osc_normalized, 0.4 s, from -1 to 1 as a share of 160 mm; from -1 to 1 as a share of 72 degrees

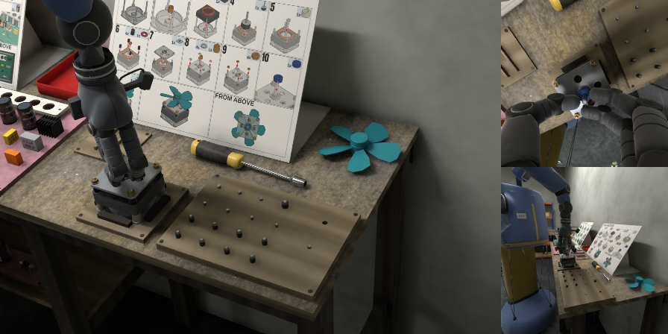R 601 3 69, 0 -1 -100, 43 -90 0, 7, tips 0 -18 159, 15 17 160, -15 5 159. Camera 787 -917 766, 2 79 -62, 99 -9 -7

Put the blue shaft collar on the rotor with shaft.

[0.001, 0.006, 0.004, 0.000, 0.000, 0.000, 0.84, 0.000, -0.042, 0.014, 0.000, 0.047, 0.011, 0.000, 0.023, 0.000]
